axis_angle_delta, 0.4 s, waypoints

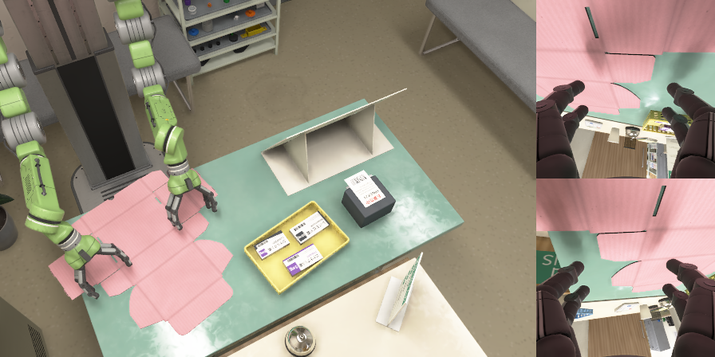R 695 -145 912, 49 31 -82, -34 93 15, 103, tips 18 -60 147, 18 59 147, -18 59 147, -18 -59 147. L 622 141 910, 57 -3 -82, -15 98 -14, 104, tips 18 60 147, 18 -60 146, -18 -60 146, -18 60 146. Base. Camera 1343 -23 2266, -46 26 -85, 46 89 3

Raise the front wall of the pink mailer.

right position: 0.0 0.1 -2.6; rotation: -0.34 -0.92 -0.21 0.1; gripper: 10.4; thumb: 0.0 -0.1 0.0; index: 0.0 0.1 0.0; middle: 0.0 0.1 0.0; ring: 0.0 -0.1 0.0
left position: 0.0 0.0 -2.5; rotation: -0.35 -0.94 0.02 0.1; gripper: 10.4; thumb: 0.0 0.0 0.1; index: 0.0 0.0 0.0; middle: 0.0 0.0 0.0; ring: 0.0 0.0 0.0
base: 0.0 0.0 0.0
